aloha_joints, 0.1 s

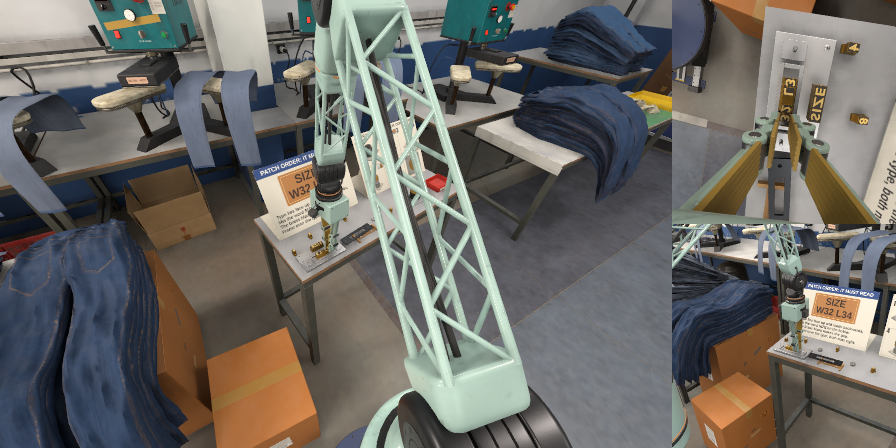R joints 13 49 114 -1 17 69, 711 -154 871, -1 0 -100, 99 15 -1, 15. Torso joints 225. Camera 53 171 1660, 65 -34 -68, -47 -88 0
[0.221, 0.854, 1.990, -0.013, 0.304, 1.208, 0.08, 0.225]

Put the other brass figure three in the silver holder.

[0.221, 0.857, 1.992, -0.012, 0.297, 1.208, 0.00, 0.225]
